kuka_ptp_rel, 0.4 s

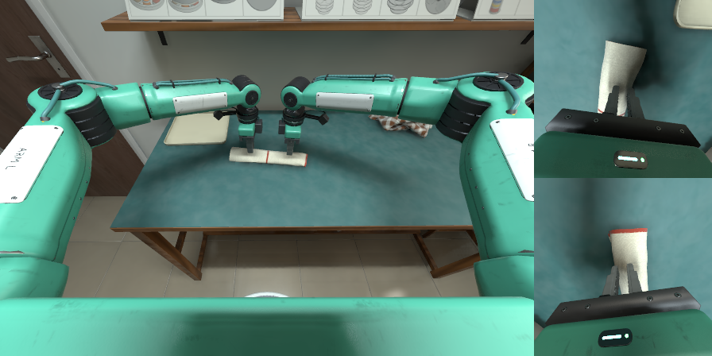R joints 98 23 -106 84 98 -78 -26, 652 -84 821, 0 0 -100, -100 9 0, 16. L joints 94 19 -101 79 95 -81 -36, 665 59 821, 1 -1 -100, 100 -9 1, 16. Torso joints 500. Base. Head 0 50. Camera 133 0 1286, 64 0 -77, 0 -100 0

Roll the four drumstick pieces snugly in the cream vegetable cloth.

R: PTP_REL {A1 0.00, A2 -1.44, A3 -0.54, A4 -4.46, A5 1.16, A6 -0.03, A7 -3.18}
L: PTP_REL {A1 -0.62, A2 -1.90, A3 0.40, A4 -4.98, A5 0.23, A6 -0.45, A7 -3.02}
L: GRIP(15.5)
SET_torso({t1 -1.3})
